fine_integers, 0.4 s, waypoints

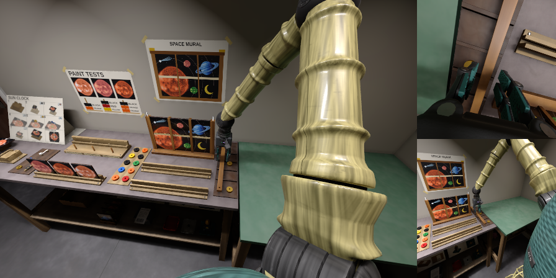R 587 -519 49, 0 0 -100, 72 70 0, 45. Base. Head -38 37. Camera 119 -54 661, 63 -49 -60, -62 -79 0
58658,-51885,4861,12199,28890,-35,4481,0,0,0,-6635,6464

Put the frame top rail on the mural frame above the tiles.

58680,-51912,4538,12233,28872,-44,4481,7,4,-1,-6632,6462
